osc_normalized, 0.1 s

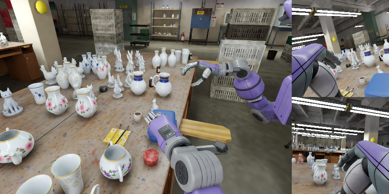R 482 -344 299, 69 35 -63, 73 -37 58, 57, tips 15 11 125, 21 83 126, 4 83 125, -12 84 122. L 521 -12 234, 24 -64 -73, -68 42 -59, 89, tips 15 5 124, 21 -99 125, 4 -99 125, -12 -100 122. Camera 438 394 576, 29 -83 -47, -94 -33 0

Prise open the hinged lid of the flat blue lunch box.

[0.014, 0.015, -0.105, -0.099, 0.038, 0.030, -0.19, 0.000, 0.000, 0.000, 0.000, 0.000, 0.000, 0.000, 0.000, 0.000, 0.000, 0.000, 0.000, 0.004, -0.055, -0.040, 0.110, -0.028, -0.038, -0.86, 0.000, 0.000, 0.000, 0.000, 0.000, 0.000, 0.000, 0.000, 0.000, 0.000, 0.000, 0.000]
